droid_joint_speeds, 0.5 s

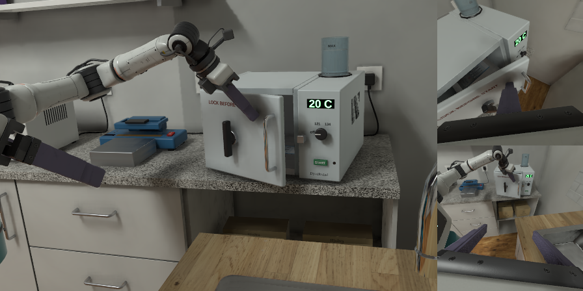R joints 59 36 -20 137 -86 88 22, 339 -32 272, 24 79 -56, 92 -36 -12, 128. L joints 92 77 -73 97 -117 83 47, 549 548 200, 54 33 -78, 51 -86 -1, 0. Torso joints 349. Camera 652 -550 445, -17 95 -28, 99 15 -7

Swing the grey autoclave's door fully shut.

[0.01, -0.01, -0.01, -0.01, -0.01, 0.00, 0.00, 0.00, -0.11, -0.10, -0.04, -0.27, -0.38, -0.23, 0.25, 1.00, 0.000]
